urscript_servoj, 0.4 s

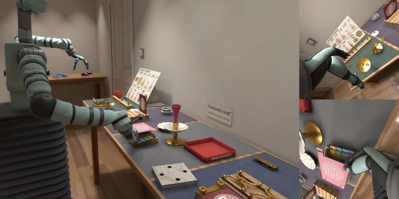R joints -3 63 -8 88 121 -55 120, 434 -422 868, 64 76 -13, 0 -17 -99, 0, tips 13 33 104, 18 42 105, 3 42 105. L joints -67 100 72 123 100 -61 51, 379 413 1104, 0 0 -100, -100 0 0, 81, tips 13 10 103, 18 -89 104, 3 -90 105. Torso joints 297. Base. Camera -22 -1409 1289, 46 86 -23, 88 -47 0
servoj([-0.0511, 1.1057, -0.1391, 1.5306, 2.1050, -0.9623, 2.0895]) # right
rq_move(255) # right
set_thumb([0.013, 0.033, 0.104]) # right
set_index([0.018, 0.042, 0.105]) # right
set_middle([0.003, 0.042, 0.105]) # right
servoj([-1.1714, 1.7439, 1.2528, 2.1469, 1.7404, -1.0560, 0.8882]) # left
rq_move(0) # left
set_thumb([0.013, 0.010, 0.103]) # left
set_index([0.018, -0.089, 0.104]) # left
set_middle([0.003, -0.090, 0.105]) # left
set_torso([0.297])
set_base([0.000, 0.000, 0.0000])

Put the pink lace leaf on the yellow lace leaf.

servoj([-0.0481, 1.1344, -0.1682, 1.5599, 2.0283, -0.9253, 2.1348]) # right
rq_move(254) # right
set_thumb([0.016, 0.064, 0.086]) # right
set_index([0.016, 0.021, 0.093]) # right
set_middle([0.004, 0.031, 0.099]) # right
